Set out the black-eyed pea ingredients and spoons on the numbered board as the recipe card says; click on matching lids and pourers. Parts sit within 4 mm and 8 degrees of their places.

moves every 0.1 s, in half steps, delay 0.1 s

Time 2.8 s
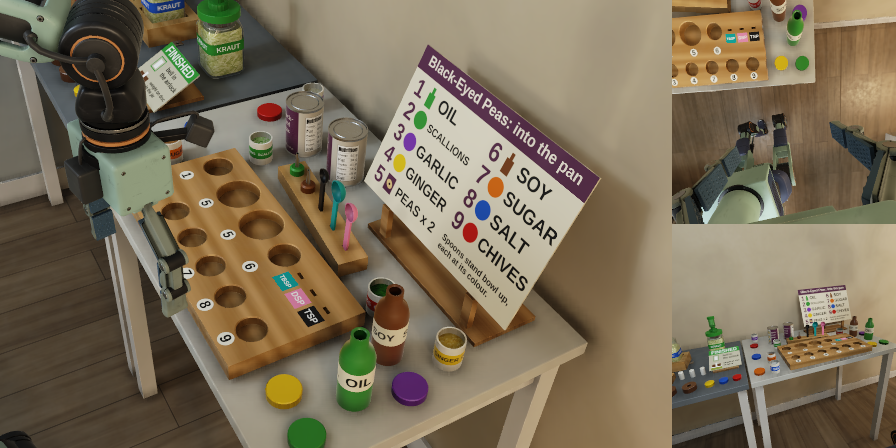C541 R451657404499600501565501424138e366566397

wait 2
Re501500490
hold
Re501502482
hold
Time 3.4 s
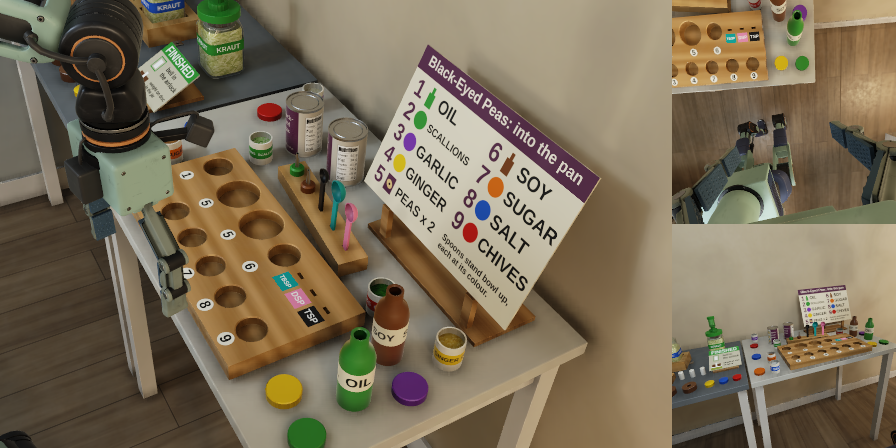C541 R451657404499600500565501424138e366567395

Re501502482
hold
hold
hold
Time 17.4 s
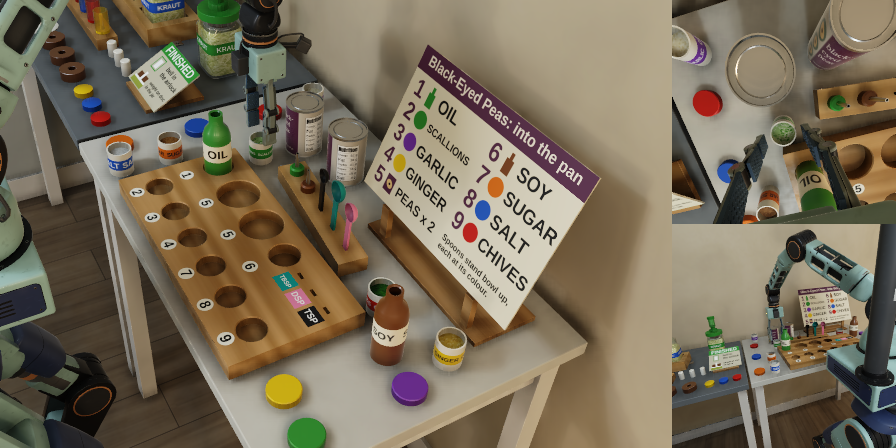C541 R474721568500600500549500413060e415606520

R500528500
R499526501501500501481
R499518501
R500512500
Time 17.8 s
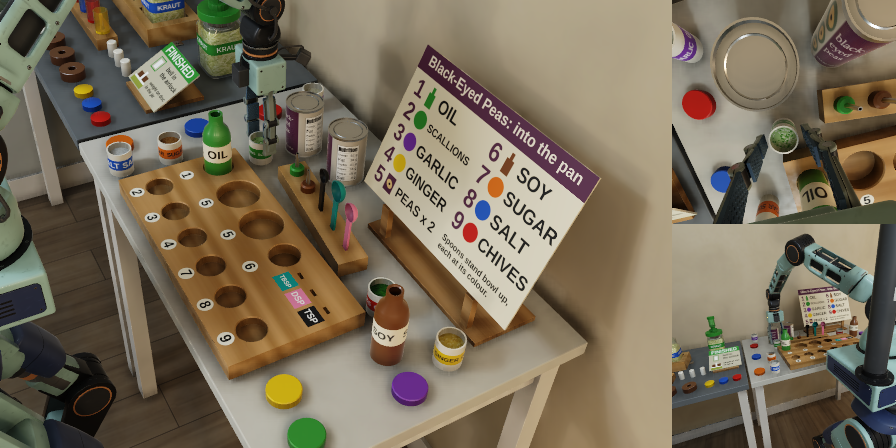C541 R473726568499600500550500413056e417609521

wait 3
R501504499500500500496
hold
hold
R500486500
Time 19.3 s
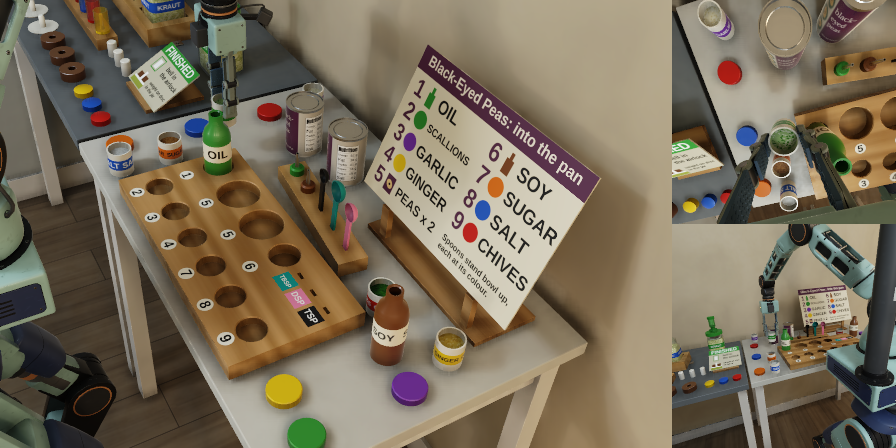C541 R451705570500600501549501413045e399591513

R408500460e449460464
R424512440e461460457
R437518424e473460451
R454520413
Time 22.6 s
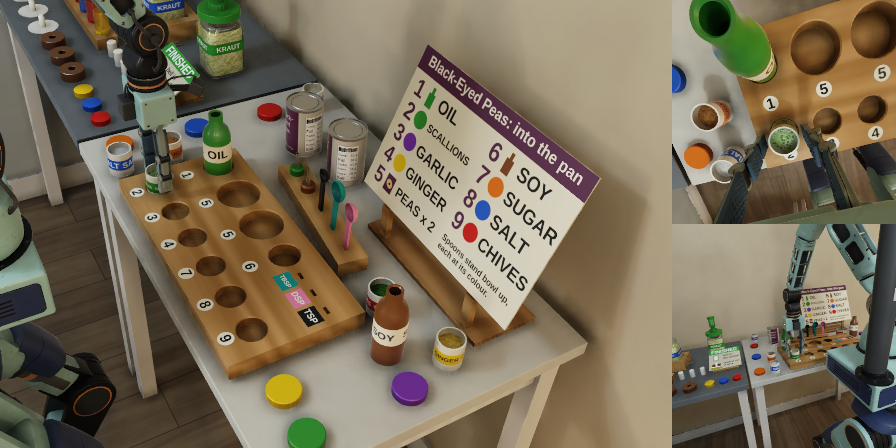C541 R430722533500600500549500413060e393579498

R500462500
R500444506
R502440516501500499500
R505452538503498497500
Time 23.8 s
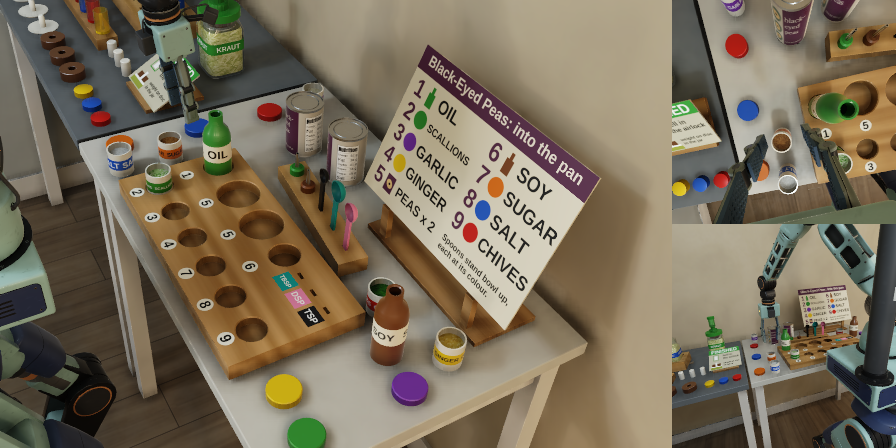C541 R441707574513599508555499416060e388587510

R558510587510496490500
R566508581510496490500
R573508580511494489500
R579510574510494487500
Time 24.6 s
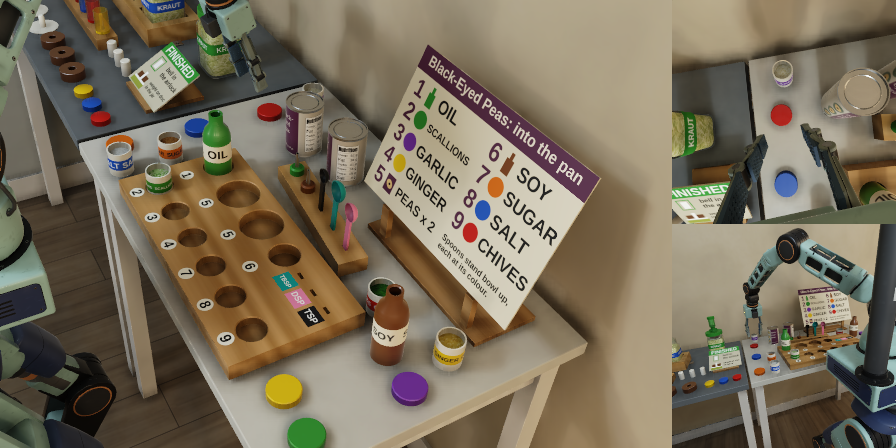C541 R471711604526595519560500420060e405611527

R600508544510494490500
R594508536508496491500
R584506529508496491500
R564504520507498493500
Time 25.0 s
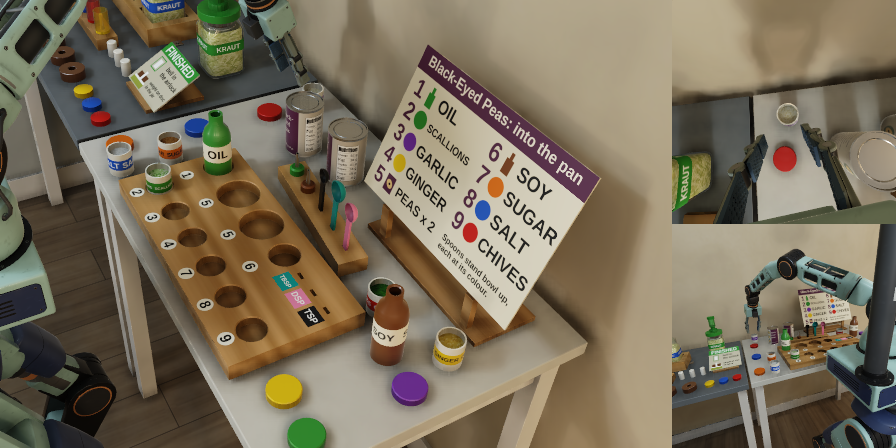C541 R490713613531592525563500422060e418625529

R545502511504498496500
R523500505
hold
hold
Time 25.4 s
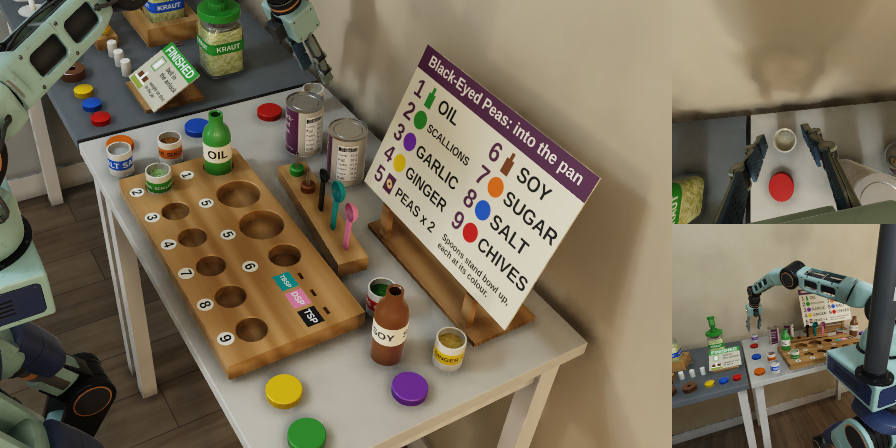C541 R498713616533590527564500423060e422630529

hold
R500500500
hold
hold
R496512501
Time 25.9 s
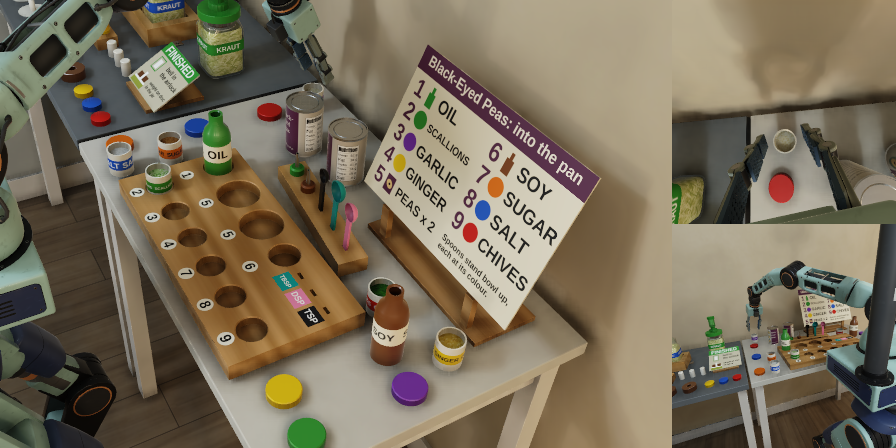C541 R498713616533590528564500423060e422630529

R492526503
R493534504
R499532501
R500528500
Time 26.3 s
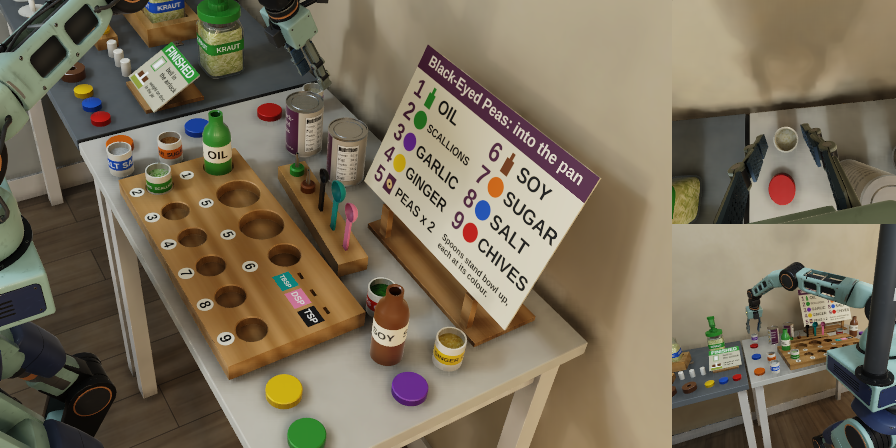C541 R497719616533590528564500423060e422632530

R500528500
R500528500
R500526500501500499481
R500520500
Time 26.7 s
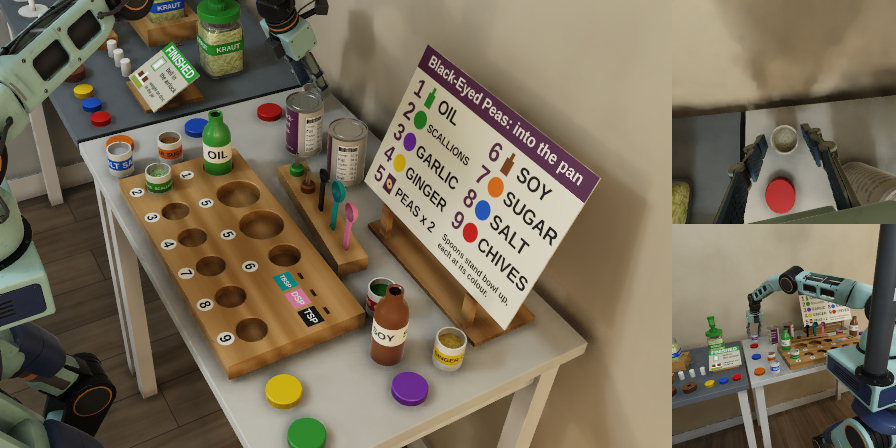C541 R497725616533590528564500423058e422635531

R500512500500500500500
hold
hold
R499484499
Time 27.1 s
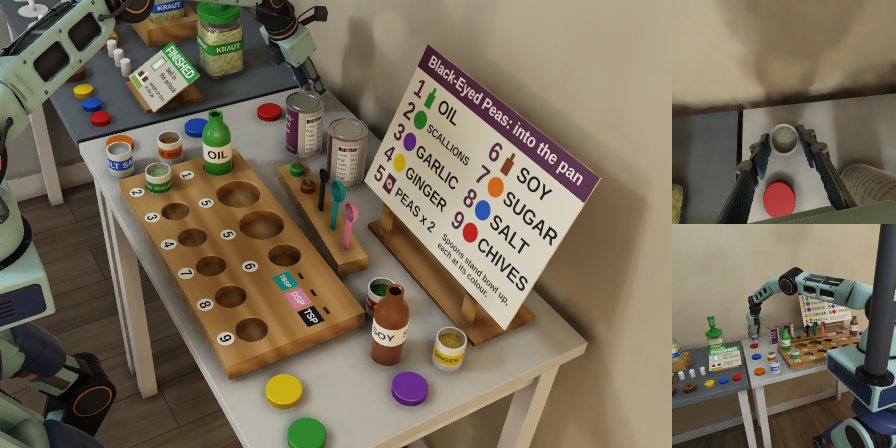C541 R497726616533590528564500423045e422636531

R496462496500502500500e486476503
R489438486500504500500
R476426471500508500500
R460426452500514500500
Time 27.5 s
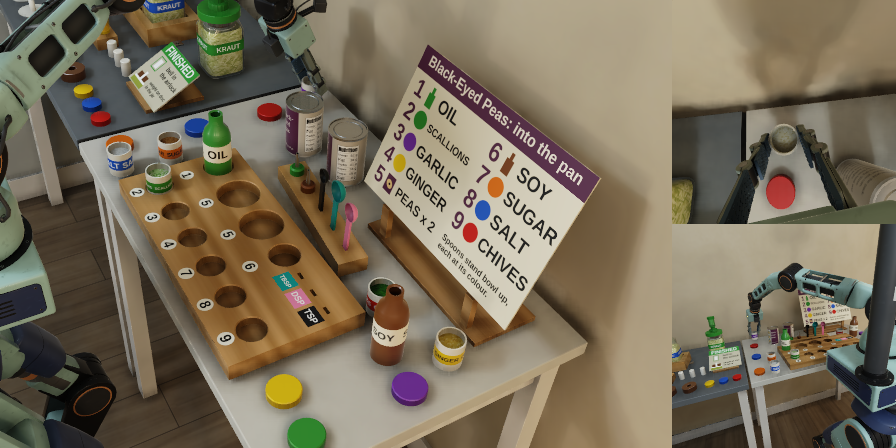C541 R496717614534590528562501422045e417625530

R448434438497520500500
R444440431497522500500
R444442426497522500500
R444448423499522501500
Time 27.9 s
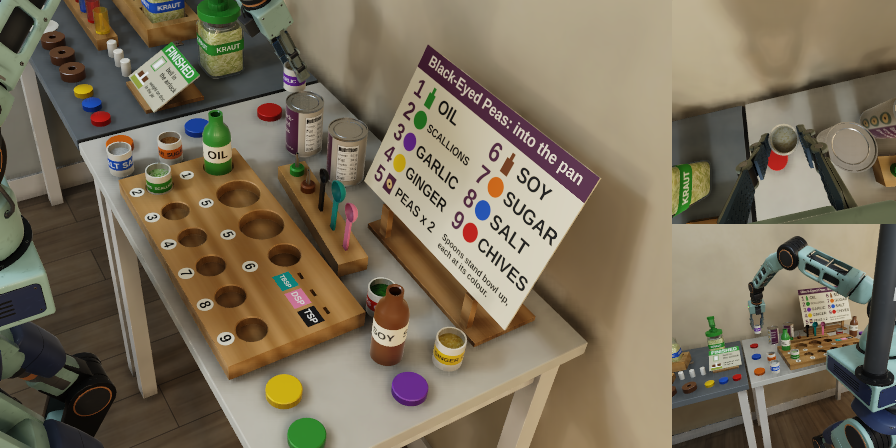C541 R485702601538590523550501414045e401604524

R443456421497524503500
R444458417496526501500
R444458414497526500500
R445460413497526500500
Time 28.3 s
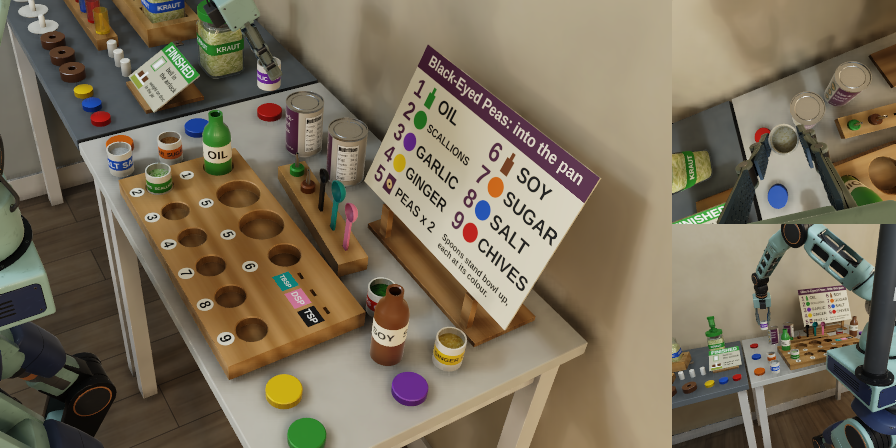C541 R471691581541590515532501405045e386590514

R447462414497524500500e436460451
R448464413499526501500e437462447
R448468410499526501500
R449478406497526500500
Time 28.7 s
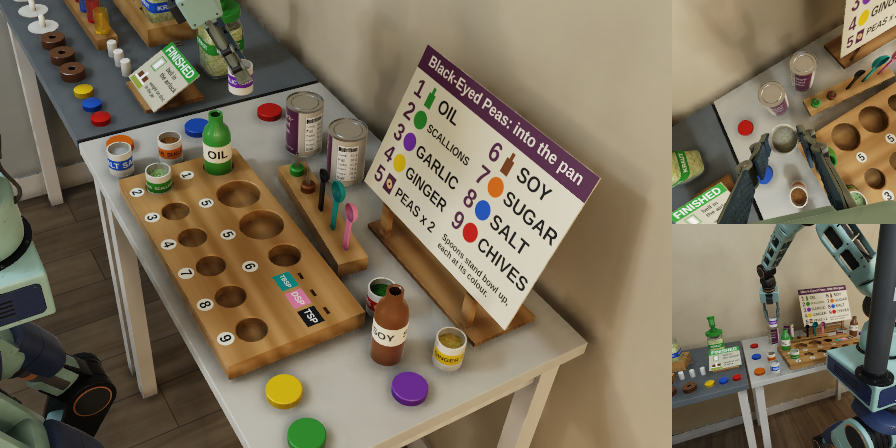C541 R461684564543590509517501401045e373581502

R451492404497526500500
R454504407497526500500
R457514410497526500500
R461538417497524500500
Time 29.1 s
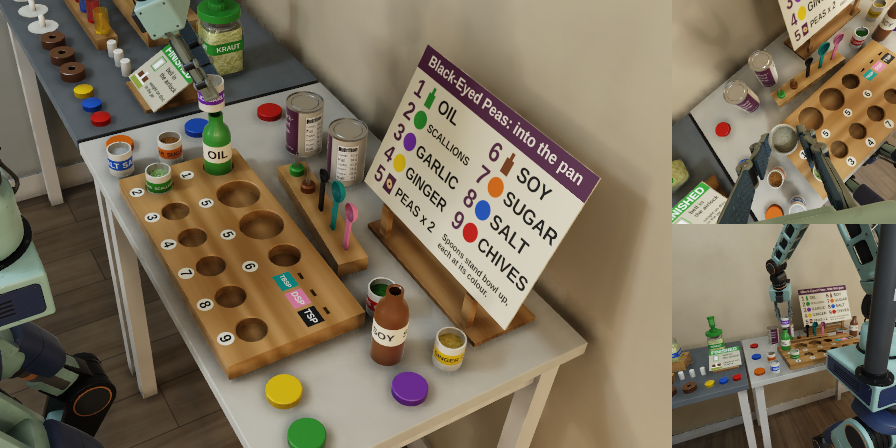C541 R449684541543590499496501400045e364576489

R467562425497520500500
R472576434497518500500
R472578437499518501500
R474574441500516500500
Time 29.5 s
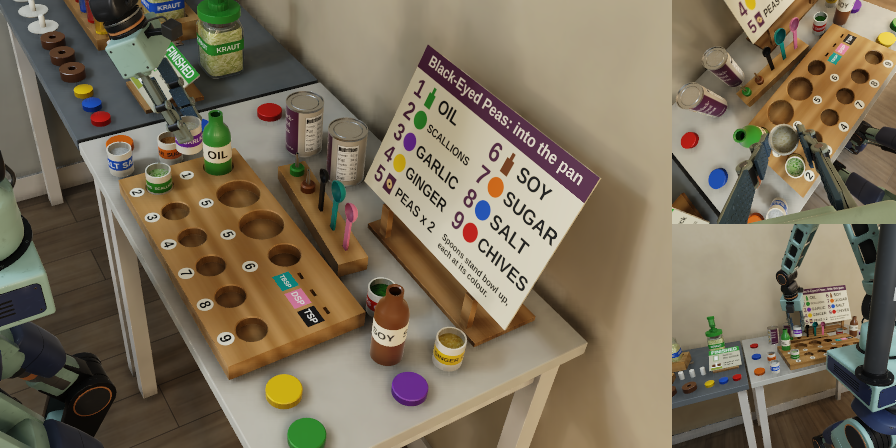C541 R442699526543590492481500402045e359579492

R477568447500514500500
R483550461499510501500
R488532475499506501500
R496516487
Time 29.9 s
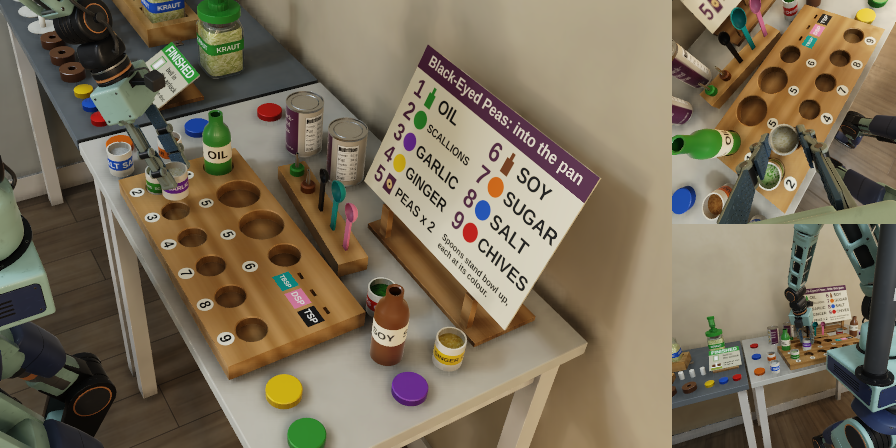C541 R439711517542590488473500404045e357582498

hold
R500498500
hold
hold
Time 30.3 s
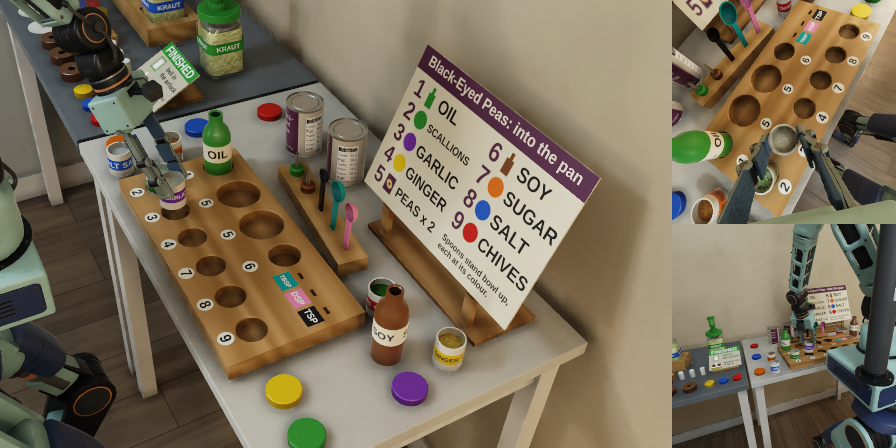C541 R438711516542590488473500404045e357582498

hold
R500514503
R500526506
R501526504501500501500
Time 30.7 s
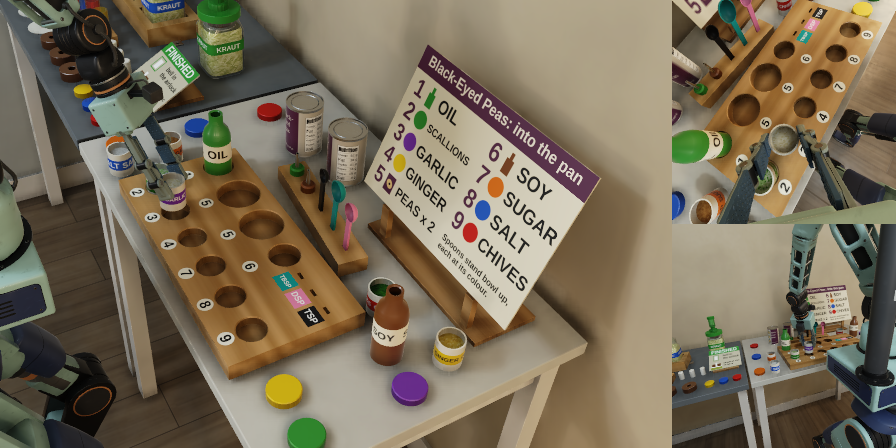C541 R438714517542590488473500404045e358584501

R500522500
R499520499
R497518500
R496516501500500500500
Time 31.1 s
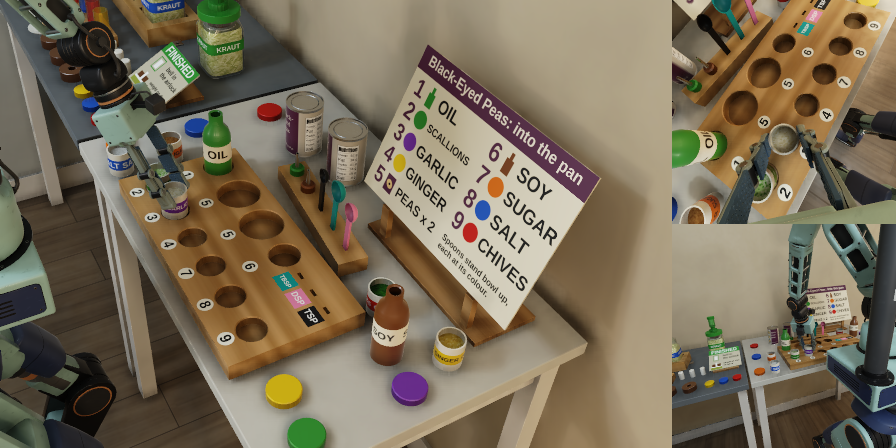C541 R439718516542590488473500404045e360586504

R494516503
hold
R492510506500500503514
hold
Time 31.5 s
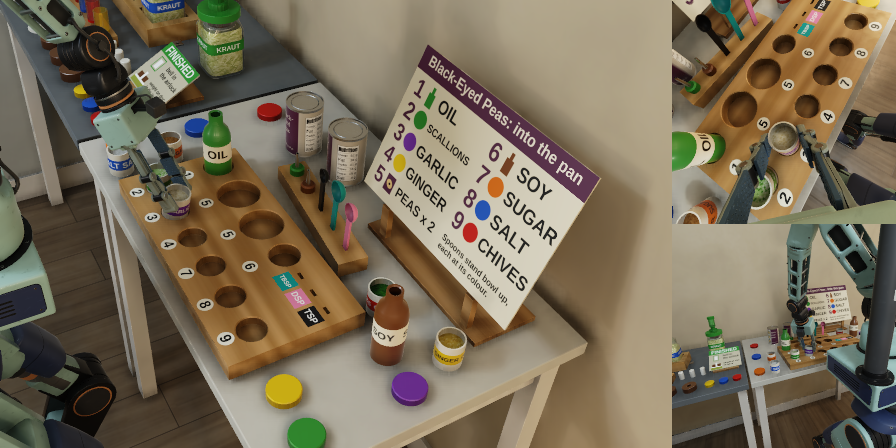C541 R439720517543589488473500404048e359587506

R490508504
hold
hold
R500500500501500501500
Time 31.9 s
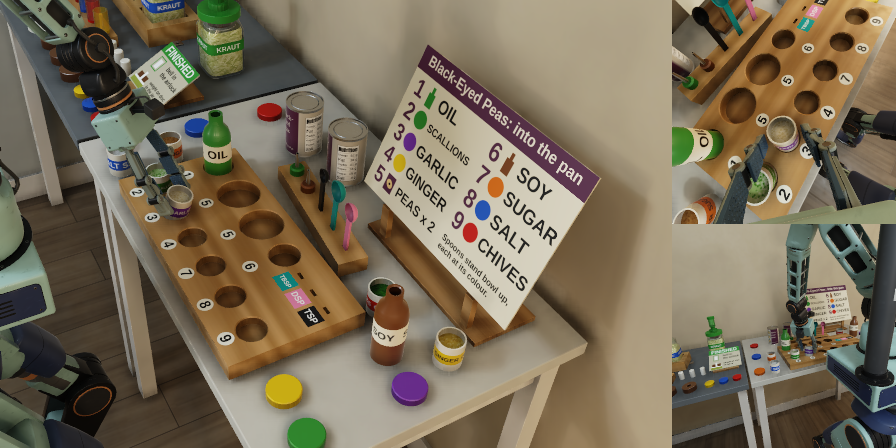C541 R438720517542590488473500404060e360587506

hold
hold
hold
R506498500503500511500
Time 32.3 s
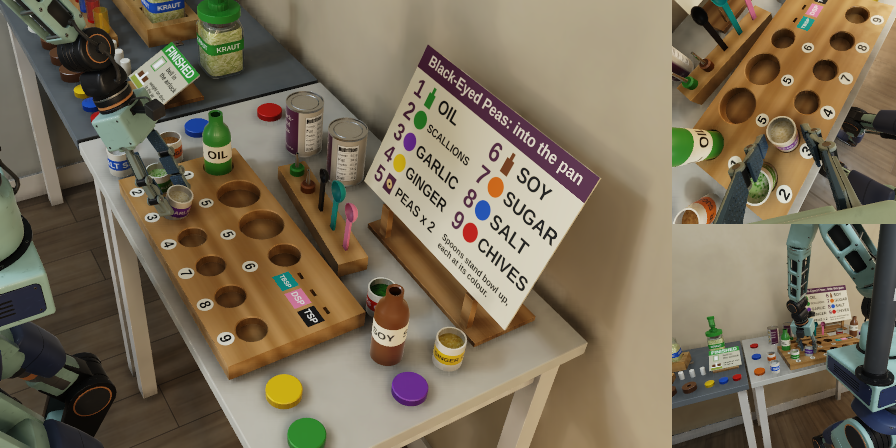C541 R438720517542590488473500404060e360587505

R511494497507500524500
R516492496509500531500
R513492496507500530500
R510492498506500523500
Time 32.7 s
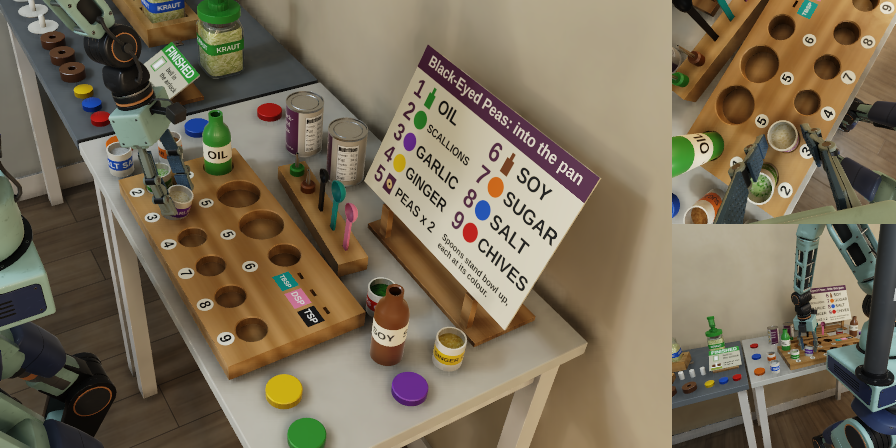C541 R441719516523597493473500404060e381578498

R507494499506500517500
hold
hold
R499500501
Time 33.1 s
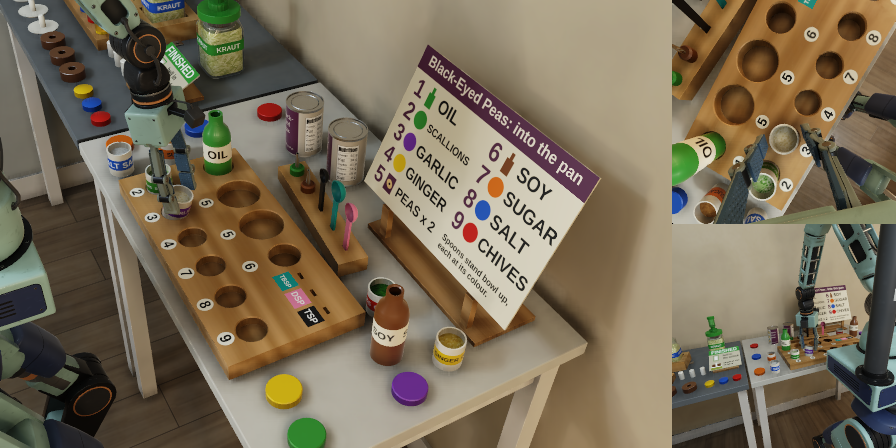C541 R442718516515599496473500404060e388577494

R500500500500500500481
hold
hold
hold
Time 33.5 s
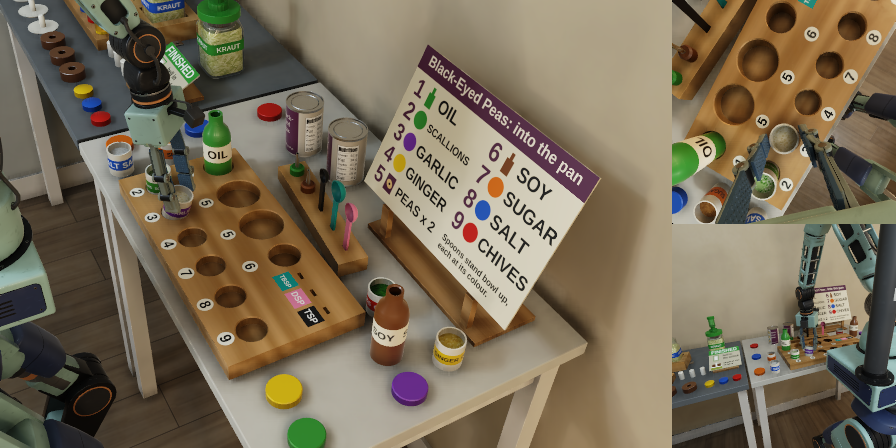C541 R442718516515599496473500404045e388577494

hold
hold
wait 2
R496502501497500492500
R493502501494500483500
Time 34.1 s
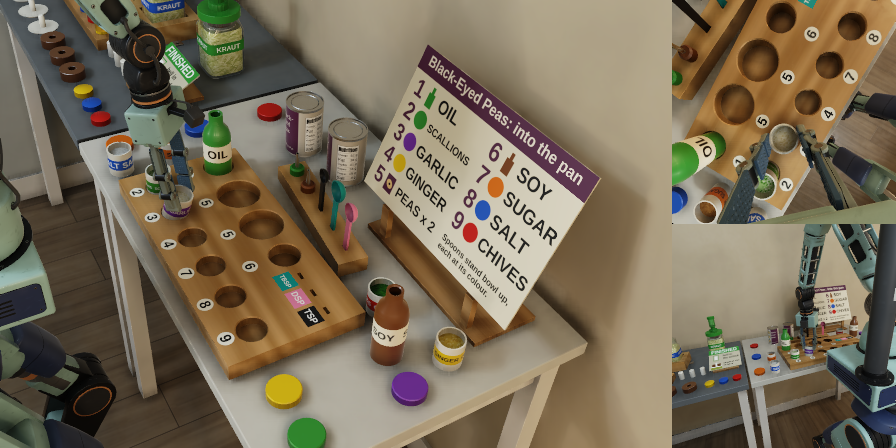C541 R441718516520598494473500404045e386577495

R489504503494500477500
R489504500493500476500
R489504500493500476500
R489504503493500476500
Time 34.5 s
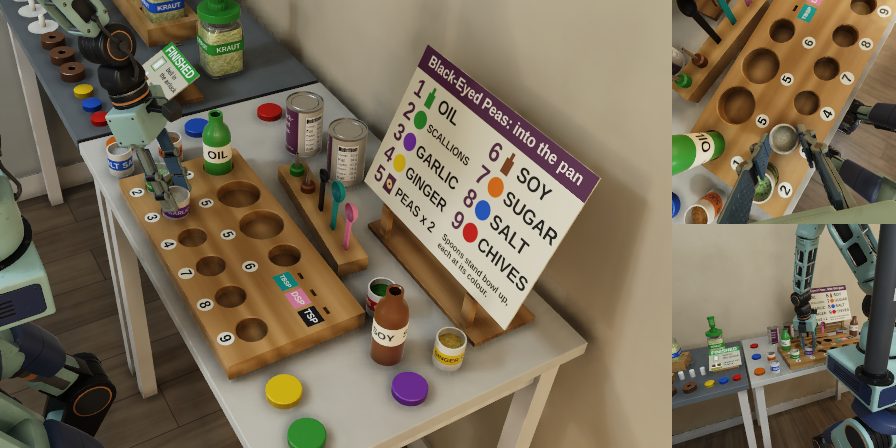C541 R439719516535593490473500404045e369582501

R493504501496500484500
R497506500
R501506499
R501508499
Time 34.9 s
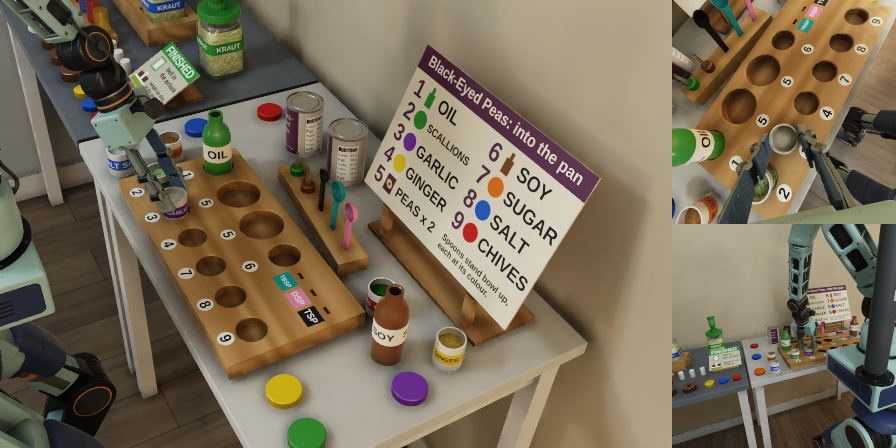C541 R438719516542590489473501404045e361585504

R500508500
hold
hold
R501504501499500501515
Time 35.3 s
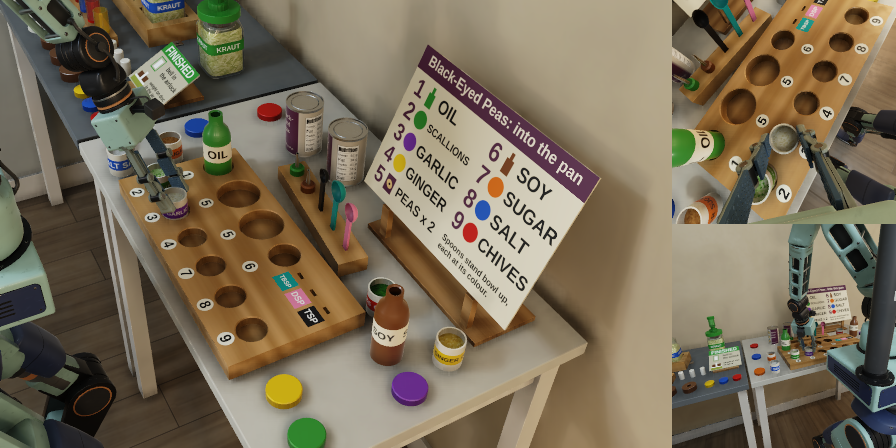C541 R438719516542590489473501404045e361585504

R501502501
hold
hold
hold
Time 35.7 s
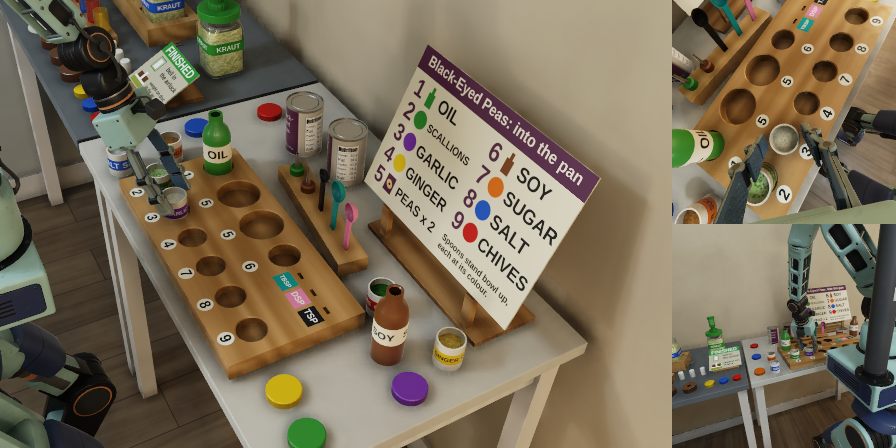C541 R439720517541590489473500404060e361586504

hold
hold
R501480499
R504460496
R515452487500500503500
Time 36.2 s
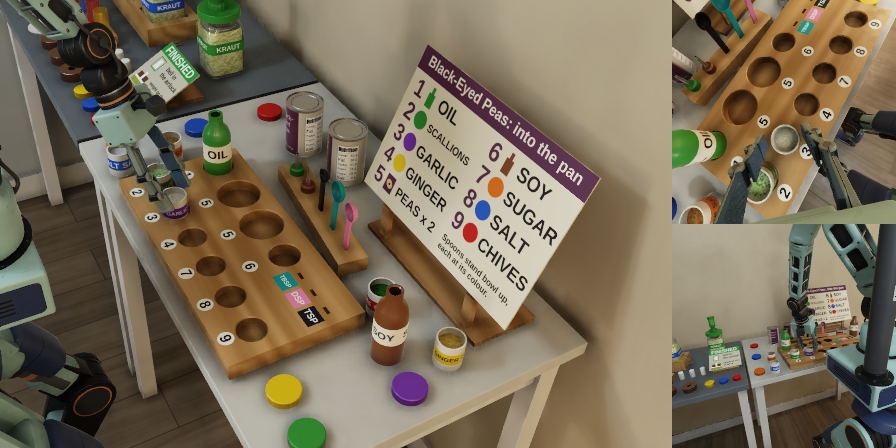C541 R439715516541590489473500404060e361583500

R535454478501498504500
R560464464503498506500
R577476450501498507500
R587480445500496508500
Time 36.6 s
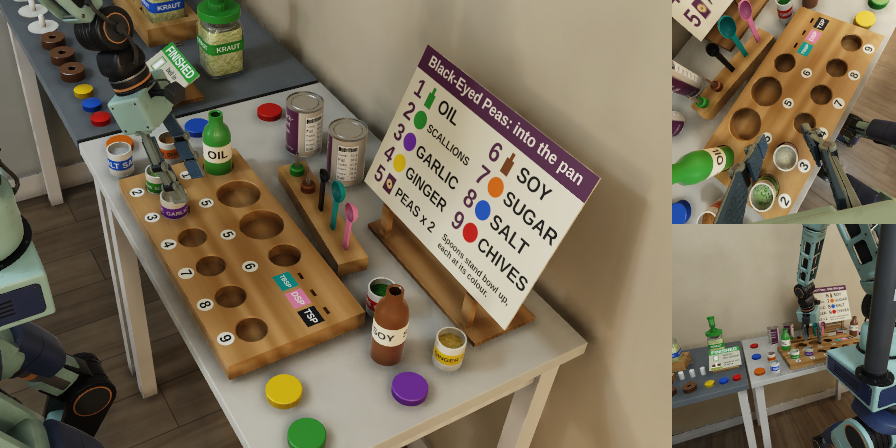C541 R451707509537593491475500403060e373576492

R590482445501496507500
R590482442503496508500
R591482444503496508500
R591480441501496507500
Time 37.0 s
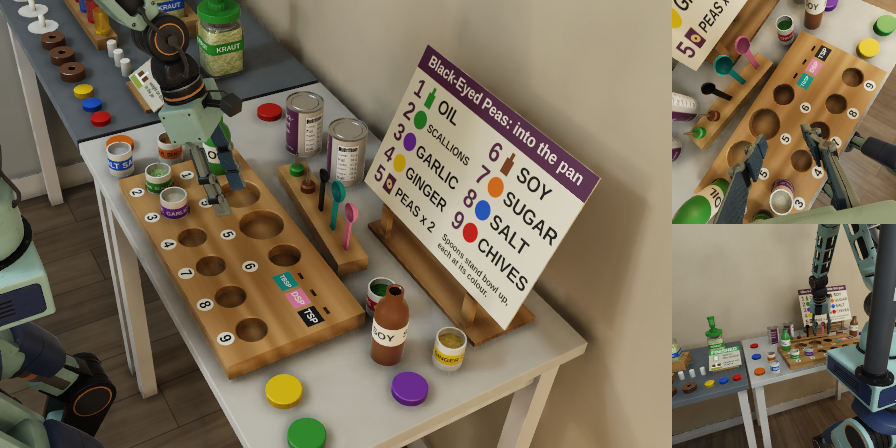C541 R470703497530595494478500402060e392572484

R593482440501496507500
R591482441501498507500
R591482441500498508500
R591482441502496510500
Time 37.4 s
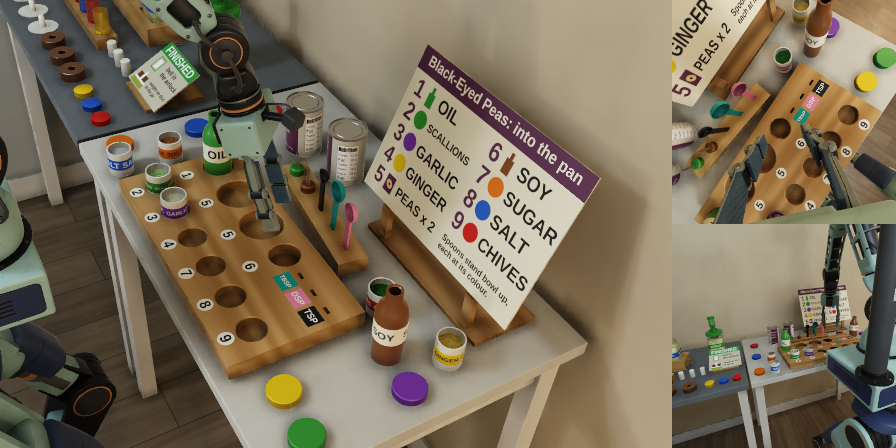C541 R490699484523597495480500402060e407574480

R588484441503496508500
R590482440501496507500
R588482441500496508500
R588482441500496508500
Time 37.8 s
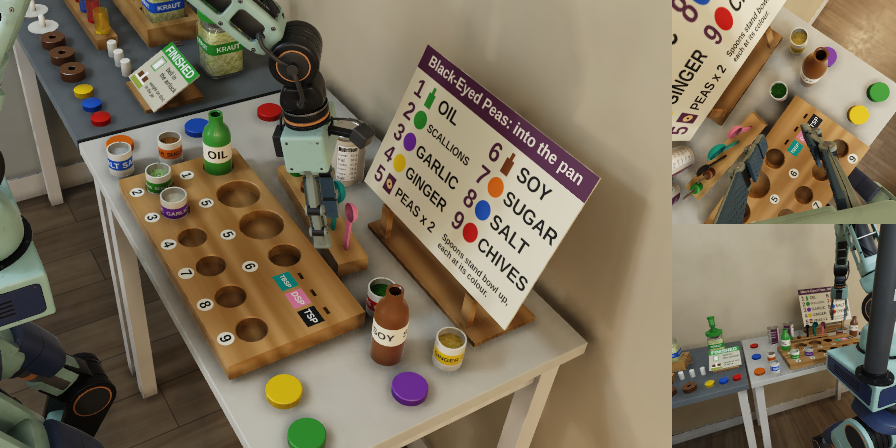C541 R512695470515599497484500401060e423580479

R590482440503498508500
R590486440503498508500
R590490442501496507500
R587500445500496506500
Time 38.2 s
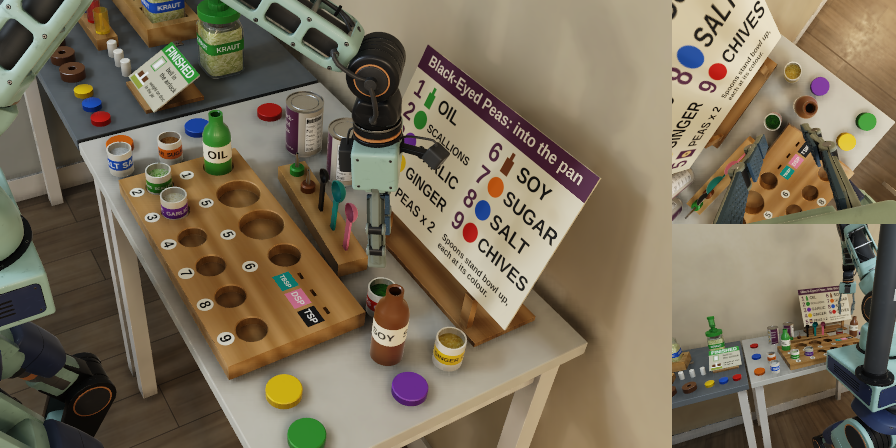C541 R529693458508600499486500401060e442592473

R583514447500496506500
R576540451500498506500
R567564457501498504500
R558572464501498504500
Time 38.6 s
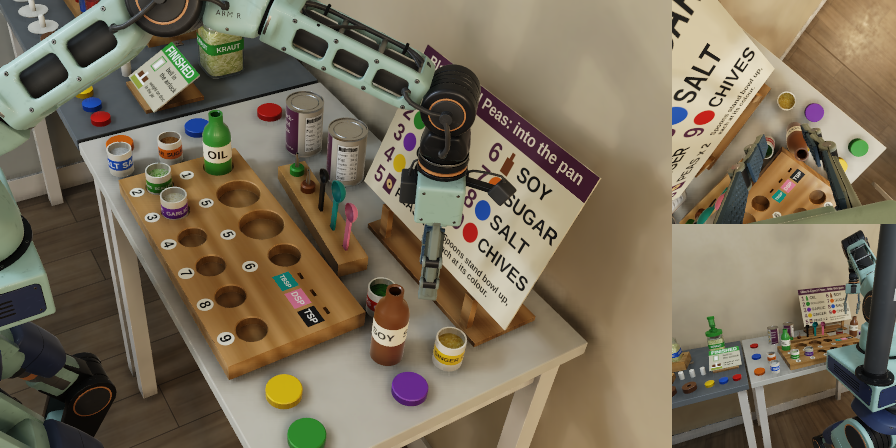C541 R545701448502600500489500401060e459610465

R549570470500498503500
R538554478500498500500
R524534487
R513514493
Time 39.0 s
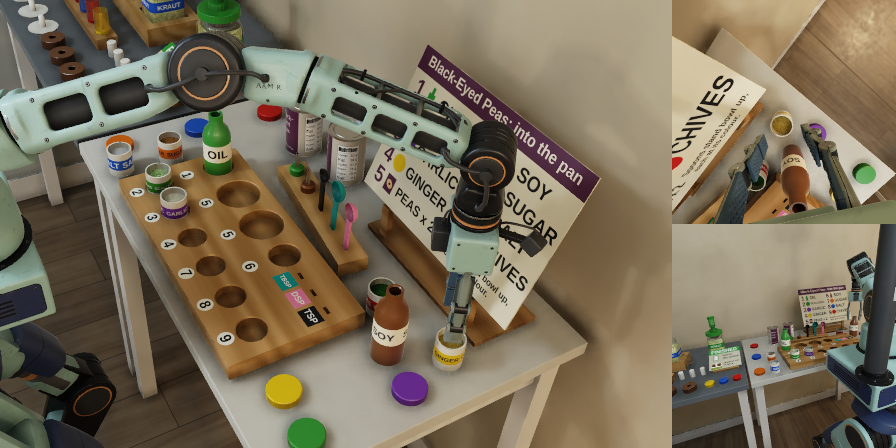C541 R553713443500600500490500400060e468626458

R504504499500500500500
hold
hold
hold
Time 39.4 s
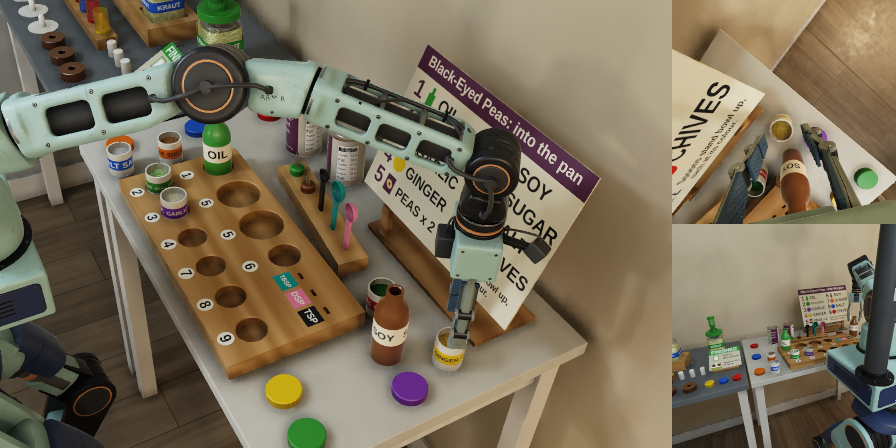C541 R553714443500600500490500401060e468628457

hold
R500512506
R500524508
R500530508
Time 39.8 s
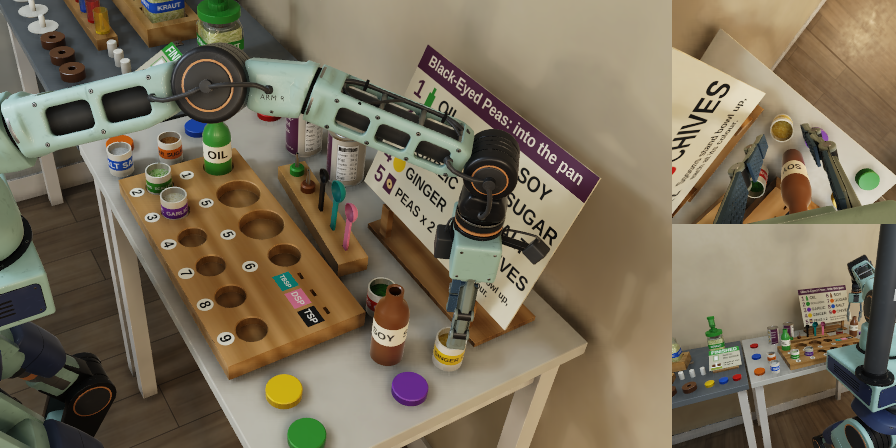C541 R553716444500600500490500400060e468628458

R500528503
R500528500
R500528500
R500526500
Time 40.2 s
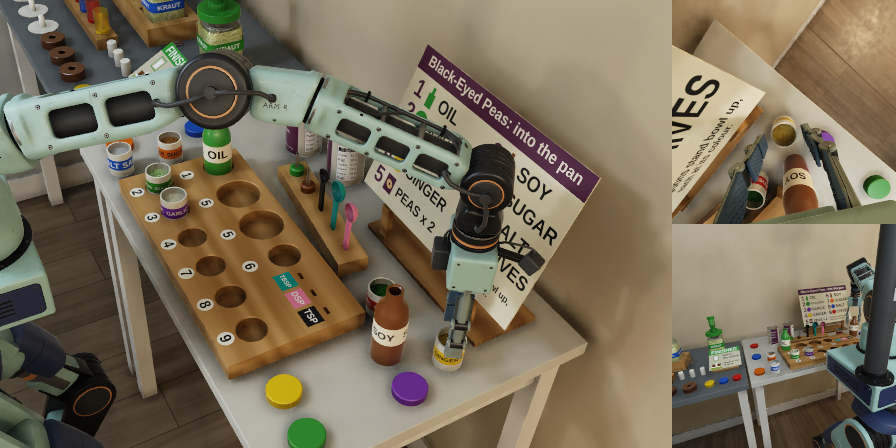C541 R553722444500600500490500401060e469631458

R500524500500500500481
R500518500
R500512500
R500506500
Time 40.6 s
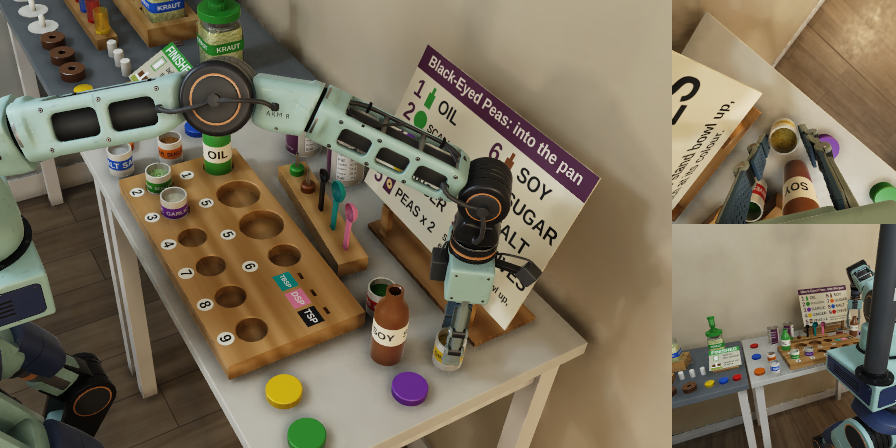C541 R553726444500600500490500401045e470633458

hold
hold
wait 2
R499484501
R496462504e490476513
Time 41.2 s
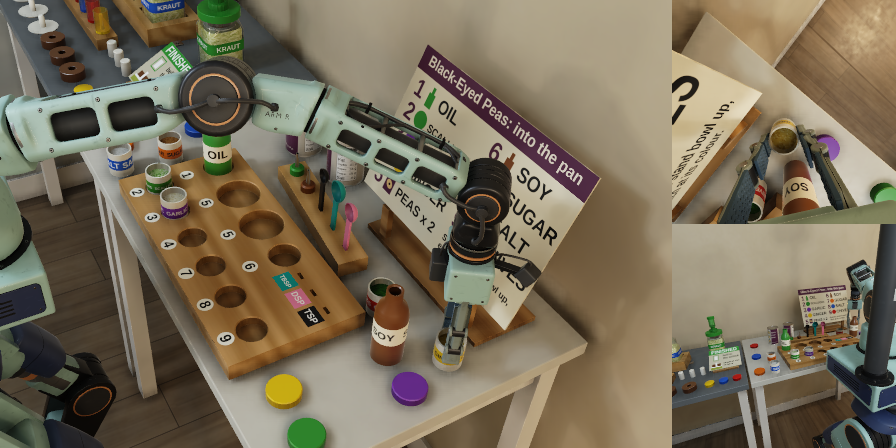C541 R553725444500600500490500401045e469632458

R486434517
R473418530
R461412543
R451418550
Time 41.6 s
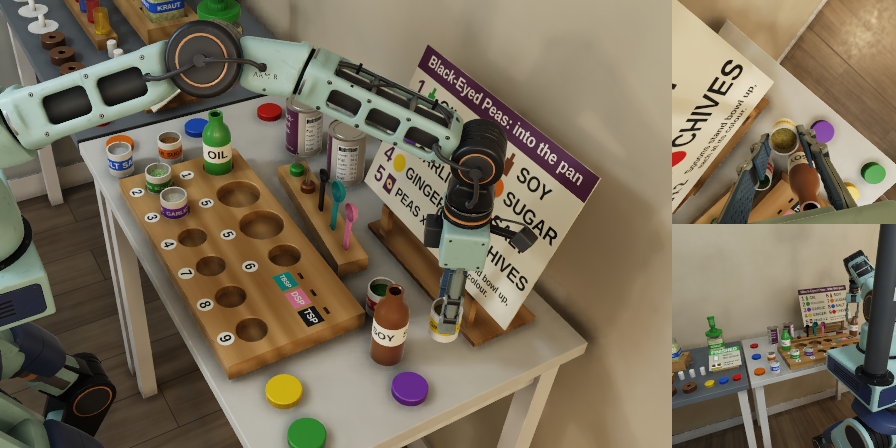C541 R547707451501600500490500401045e463618465

R443432556
R436448560
R426476565
R420500567
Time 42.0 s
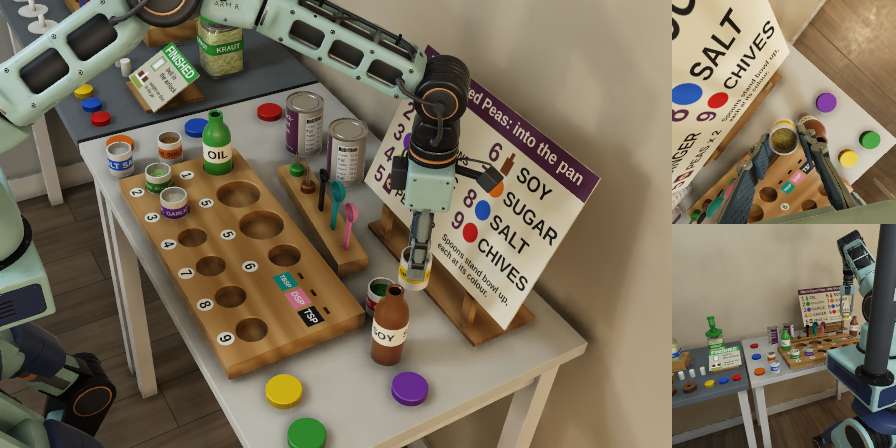C541 R534698463501600500490500401045e451601474

R415514567e437450545
R413514563e438456540
R410516560
R406516556
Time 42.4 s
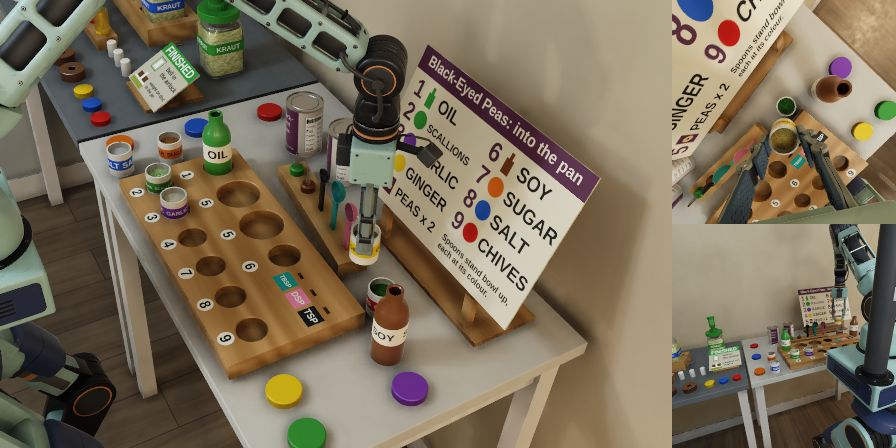C541 R515701477501600500489500401045e436590482

R404516552
R403516551
R402516546
R401514541500498503500
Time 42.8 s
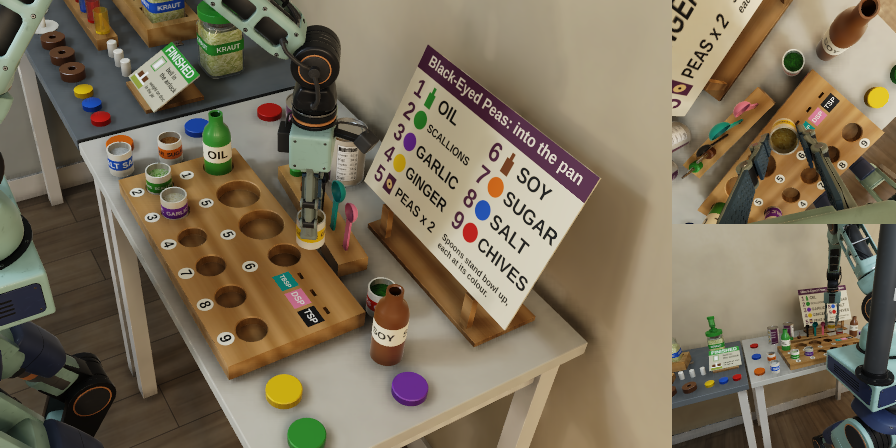C541 R491705489501600500490500401045e423582485

R400514537
R396516535
R394516531
R394516528
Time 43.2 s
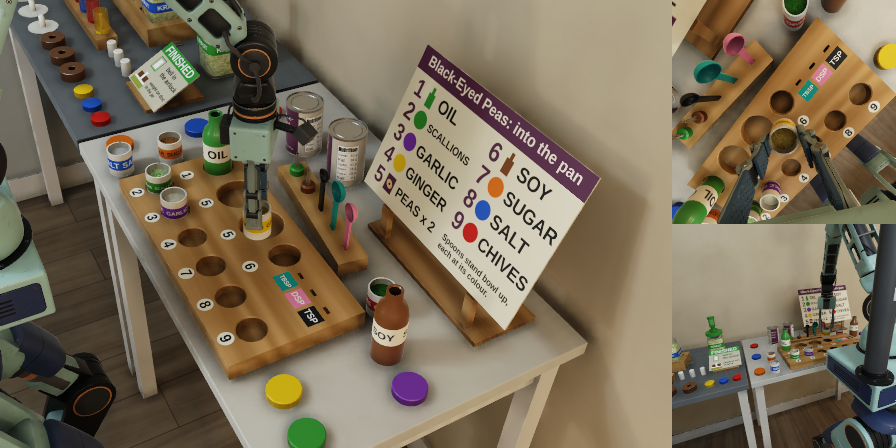C541 R471708495500600500490500400045e410576483

R404514521
R411512517
R432510512
R458506506
